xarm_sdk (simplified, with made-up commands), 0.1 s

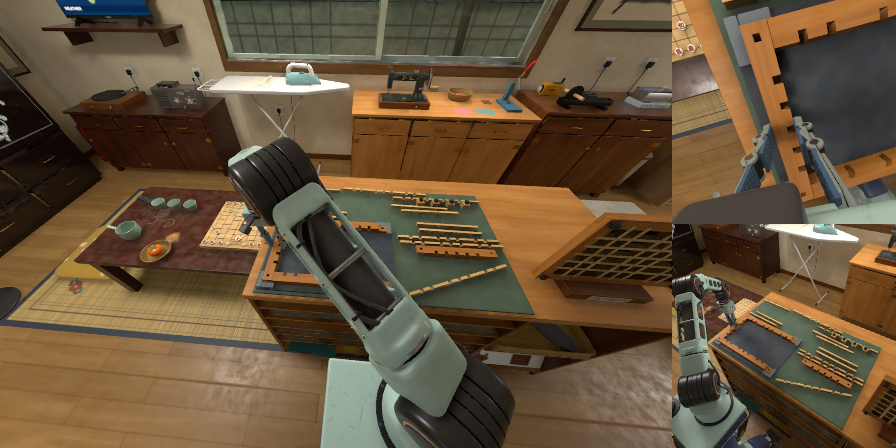R 471 398 50, 0 -11 -99, 1 -99 11, 31. Base. Head 5 48. Camera -1 142 694, 67 6 -74, 9 -100 0
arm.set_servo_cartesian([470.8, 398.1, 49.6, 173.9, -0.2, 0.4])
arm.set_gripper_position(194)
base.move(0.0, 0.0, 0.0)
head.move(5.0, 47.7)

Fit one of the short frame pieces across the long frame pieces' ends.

arm.set_gripper_position(257)
base.move(-0.1, -0.2, 0.0)
head.move(5.1, 47.7)
